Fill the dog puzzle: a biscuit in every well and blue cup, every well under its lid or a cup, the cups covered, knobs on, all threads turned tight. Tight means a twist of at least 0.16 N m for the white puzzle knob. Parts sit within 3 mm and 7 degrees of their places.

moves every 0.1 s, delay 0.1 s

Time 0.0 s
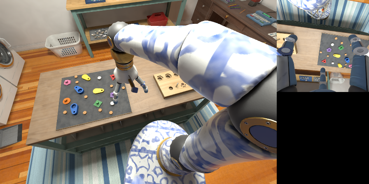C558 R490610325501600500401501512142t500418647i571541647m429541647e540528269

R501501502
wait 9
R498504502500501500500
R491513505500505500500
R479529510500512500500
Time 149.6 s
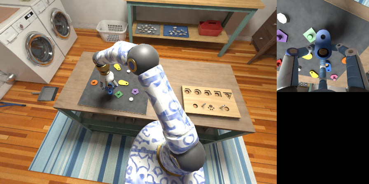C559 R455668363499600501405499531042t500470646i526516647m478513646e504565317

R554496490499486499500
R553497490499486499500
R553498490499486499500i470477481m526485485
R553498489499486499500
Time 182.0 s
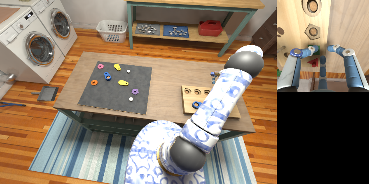C559 R633671370500600500557500582030t500477647i520512646m480511647e580570321

R451503523500508500500
R452504522500508501500
R452504522500509501500
R451504523500509500500
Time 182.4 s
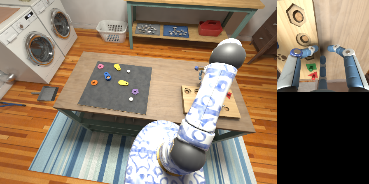C559 R615672379500600500566500575030t500477647i520512646m480511647e571568324

R451504523500508500500
R451504523499508501500
R451504523500509501500
R452504523500509500500
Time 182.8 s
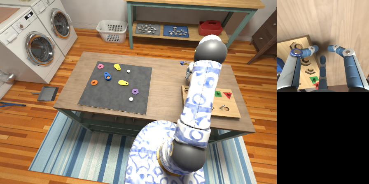C559 R590674390500600499576501564030t500477647i520512646m480511647e555570330

R452504522500508500500
R451504523500508501500
R451505523500508501500
R452504523500509500500
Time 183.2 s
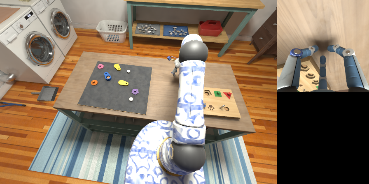C559 R569675400500600499584501554030t500477647i520512646m480511647e544575334

R452504523500509500500
R452505522501508500500
R454505522501508501500
R461504519501507501500
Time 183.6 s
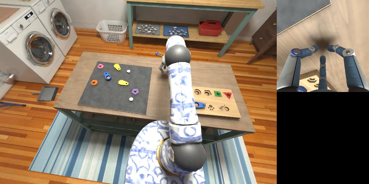C559 R551676409500600499590500544030t500477647i520512646m480511647e536581336

R472503514500505500500
R485502507
hold
hold
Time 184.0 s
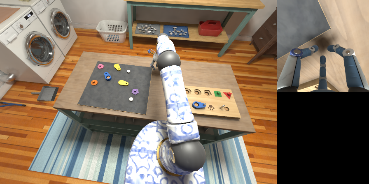C559 R538677415500600499593500537030t500477647i520512646m480511647e531589339

hold
hold
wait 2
R501500500
hold
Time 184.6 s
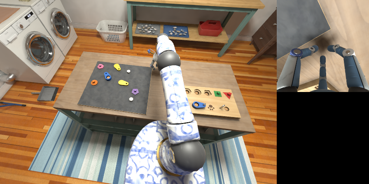C559 R538677415500600499593500537030t500477647i520512646m480511647e532589339

hold
hold
B500501500
B500505500
B500511500
